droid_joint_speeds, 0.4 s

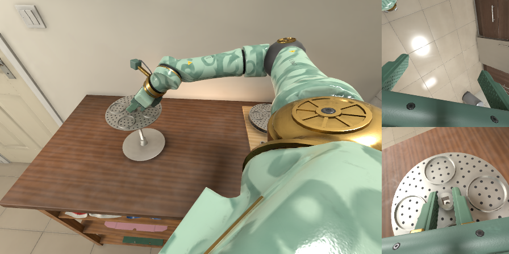R joints 75 73 -85 108 -125 41 11, 541 -334 216, 66 28 -69, 39 -92 0, 23. L joints 135 24 -127 114 158 -113 108, 350 208 328, -19 48 -86, 4 88 48, 110. Torso joints 421. Base. Head -53 46. Camera 89 -65 609, 42 -56 -72, -80 -60 0

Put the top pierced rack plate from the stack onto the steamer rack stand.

[-0.15, -0.06, -0.02, -0.08, -0.12, -0.15, 0.13, 1.00, 0.00, 0.00, 0.00, 0.00, 0.00, 0.00, 0.00, 0.00, 0.000, -0.001, -0.001, -0.001, 0.00, 0.00]
